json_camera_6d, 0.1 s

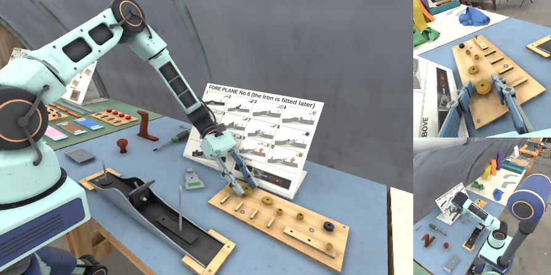R 114 141 661, 50 77 -38, -78 22 -58, 48. Base. Camera 423, 4 -91 -41
{"arm": {"position": [0.114, 0.141, 0.661], "rotation": [0.366, -0.591, -0.719, -0.782, 0.224, -0.582], "gripper": 0.048}, "base": [0.000, 0.000, 0.000]}

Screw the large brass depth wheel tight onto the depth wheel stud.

{"arm": {"position": [0.114, 0.141, 0.661], "rotation": [0.366, -0.591, -0.718, -0.781, 0.224, -0.583], "gripper": 0.008}, "base": [0.000, 0.000, 0.000]}
